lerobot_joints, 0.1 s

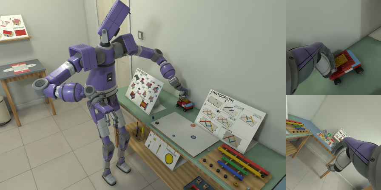R joints 13 75 -14 130 -163 52 -122, 458 -316 290, 40 -9 -91, 92 4 40, 42, tips 15 18 124, 24 75 125, 6 76 125, -10 40 66. L joints 43 69 -63 87 29 -66 116, 397 516 71, 7 -2 -100, -24 -97 0, 0, tips 19 -41 104, 21 -51 105, 6 -45 63, -10 -43 56. Torso joints 517. Base. Camera 1218 -854 981, -61 63 -48, 72 69 -1
{"right_j1.pos": 13.1, "right_j2.pos": 74.6, "right_j3.pos": -14.3, "right_j4.pos": 130.4, "right_j5.pos": -162.8, "right_j6.pos": 52.4, "right_j7.pos": -121.8, "right_grip.pos": 44, "right_thumb_x.pos": 15.1, "right_thumb_y.pos": 18.0, "right_thumb_z.pos": 124.0, "right_index_x.pos": 23.9, "right_index_y.pos": 75.0, "right_index_z.pos": 125.4, "right_middle_x.pos": 6.2, "right_middle_y.pos": 75.6, "right_middle_z.pos": 124.9, "right_ring_x.pos": -9.8, "right_ring_y.pos": 40.3, "right_ring_z.pos": 66.1, "left_j1.pos": 42.8, "left_j2.pos": 68.9, "left_j3.pos": -62.7, "left_j4.pos": 87.5, "left_j5.pos": 29.1, "left_j6.pos": -66.2, "left_j7.pos": 115.8, "left_grip.pos": 0, "left_thumb_x.pos": 18.5, "left_thumb_y.pos": -40.9, "left_thumb_z.pos": 104.3, "left_index_x.pos": 20.6, "left_index_y.pos": -51.4, "left_index_z.pos": 105.3, "left_middle_x.pos": 6.2, "left_middle_y.pos": -44.8, "left_middle_z.pos": 62.5, "left_ring_x.pos": -10.1, "left_ring_y.pos": -42.8, "left_ring_z.pos": 55.9, "t1.pos": 517.2, "forward.pos": 0.0, "left.pos": 0.0, "turn_left.pos": 0.0}

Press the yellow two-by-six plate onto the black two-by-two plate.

{"right_j1.pos": 13.1, "right_j2.pos": 74.4, "right_j3.pos": -14.5, "right_j4.pos": 130.2, "right_j5.pos": -162.8, "right_j6.pos": 52.3, "right_j7.pos": -121.9, "right_grip.pos": 44, "right_thumb_x.pos": 14.6, "right_thumb_y.pos": 17.6, "right_thumb_z.pos": 124.0, "right_index_x.pos": 24.3, "right_index_y.pos": 74.8, "right_index_z.pos": 125.4, "right_middle_x.pos": 6.2, "right_middle_y.pos": 75.6, "right_middle_z.pos": 124.9, "right_ring_x.pos": -9.7, "right_ring_y.pos": 40.3, "right_ring_z.pos": 66.2, "left_j1.pos": 42.9, "left_j2.pos": 69.0, "left_j3.pos": -62.6, "left_j4.pos": 87.4, "left_j5.pos": 29.5, "left_j6.pos": -66.2, "left_j7.pos": 115.4, "left_grip.pos": 0, "left_thumb_x.pos": 17.5, "left_thumb_y.pos": -37.9, "left_thumb_z.pos": 106.3, "left_index_x.pos": 18.6, "left_index_y.pos": -56.4, "left_index_z.pos": 108.3, "left_middle_x.pos": 6.2, "left_middle_y.pos": -43.8, "left_middle_z.pos": 70.5, "left_ring_x.pos": -10.0, "left_ring_y.pos": -40.8, "left_ring_z.pos": 62.9, "t1.pos": 517.5, "forward.pos": 0.1, "left.pos": 0.1, "turn_left.pos": 0.0}
